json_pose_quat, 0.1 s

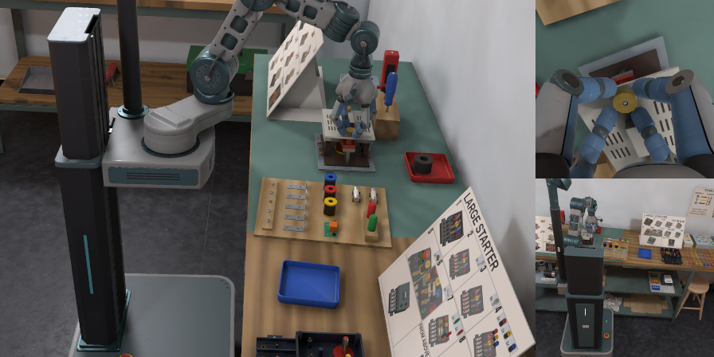R 549 24 124, -1 1 -100, -39 92 1, 31, tips 0 -26 157, 25 0 157, 0 25 157, -26 0 158. Base. Camera 216 -1570 1017, 6 83 -55, 100 -3 6
{"arm": {"position": [0.549, 0.024, 0.124], "rotation": [0.003, 0.197, -0.980, -0.004], "gripper": 0.031, "thumb": [0.000, -0.026, 0.157], "index": [0.025, 0.000, 0.157], "middle": [0.000, 0.025, 0.157], "ring": [-0.026, 0.000, 0.158]}, "base": [0.000, 0.000, 0.000]}

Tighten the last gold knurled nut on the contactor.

{"arm": {"position": [0.548, 0.024, 0.123], "rotation": [0.004, 0.265, -0.964, -0.004], "gripper": 0.033, "thumb": [0.000, -0.025, 0.157], "middle": [0.000, 0.027, 0.158], "ring": [-0.025, 0.000, 0.158]}}
